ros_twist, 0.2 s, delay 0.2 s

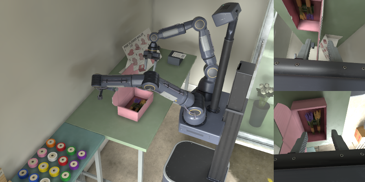R 466 -43 263, -5 37 -93, -100 2 6, 57. L 584 273 262, -4 -71 -71, 100 -2 -3, 39. Base. Camera -202 1563 1408, 34 -71 -61, -90 -44 1

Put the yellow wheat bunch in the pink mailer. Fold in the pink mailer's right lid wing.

right_twist: {linear: {x: 0.106, y: -0.116, z: -0.080}, angular: {x: 0.10, y: -0.04, z: -0.02}}
right_gripper: {position: 0.057}
left_twist: {linear: {x: 0.000, y: 0.000, z: 0.000}, angular: {x: 0.00, y: 0.00, z: 0.00}}
left_gripper: {position: 0.039}
cmd_vel: {linear: {x: 0.000, y: 0.000}, angular: {z: 0.00}}
